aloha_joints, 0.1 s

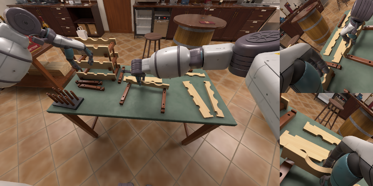R joints 118 20 -111 98 48 -74 101, 772 46 57, 1 -3 -100, 98 -18 1, 8, tips 23 42 152, 31 70 154, 6 72 154. L joints 64 60 -14 111 81 -85 -9, 669 375 275, 1 0 -100, -76 65 0, 49, tips 22 -23 153, 30 -92 155, 6 -93 154. Torso joints 443. Base. Head 5 50. Camera 211 6 593, 64 5 -77, 8 -100 0
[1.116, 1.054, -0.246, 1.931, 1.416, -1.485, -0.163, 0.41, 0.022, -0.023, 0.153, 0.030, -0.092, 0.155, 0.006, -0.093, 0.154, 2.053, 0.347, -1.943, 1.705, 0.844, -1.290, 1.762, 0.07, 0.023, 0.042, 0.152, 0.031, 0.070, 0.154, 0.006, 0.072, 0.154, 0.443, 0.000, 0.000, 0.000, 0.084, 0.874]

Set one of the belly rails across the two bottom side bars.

[1.116, 1.054, -0.247, 1.931, 1.415, -1.485, -0.163, 0.41, 0.022, -0.023, 0.153, 0.030, -0.092, 0.155, 0.006, -0.092, 0.154, 2.043, 0.344, -1.945, 1.699, 0.834, -1.287, 1.764, 0.00, 0.027, 0.068, 0.142, 0.030, 0.053, 0.147, 0.006, 0.064, 0.150, 0.443, 0.000, 0.000, 0.000, 0.082, 0.873]
